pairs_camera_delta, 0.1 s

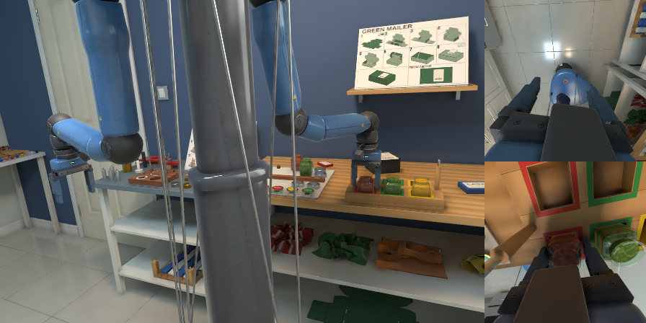R 448 80 1210, 7 96 26, 90 5 -43, 67. L -536 104 1077, 7 96 26, 61 -25 75, 94. Base. Camera 1284, -7 -96 -26

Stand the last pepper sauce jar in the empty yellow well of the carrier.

R: position x=-1 y=-5 z=-2 | L: position x=+0 y=+0 z=+0 | base forward=+0 left=+0 turn_left=+0.0
